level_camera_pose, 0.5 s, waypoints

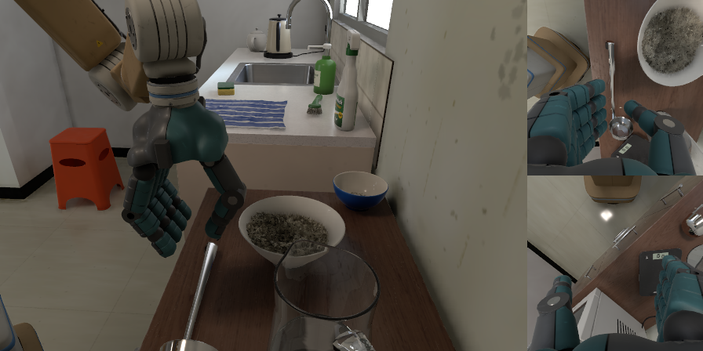R -211 221 39, 0 100 0, 75 0 67, 156, tips 0 -96 181, 43 93 184, 14 93 184, -14 93 184, -43 93 184. L -100 302 444, 5 100 0, 100 -5 -7, 32, tips 0 30 180, 43 -27 184, 14 -27 184, -14 -27 184, -43 -27 184. Camera 1274, 0 45 89, 100 -1 0
R447555260500600500575500567156t500500500i500500500m500500500r500500500l500500500 L475575361505600500600495493032t500500500i500500500m500500500r500500500l500500500

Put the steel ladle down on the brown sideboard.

done
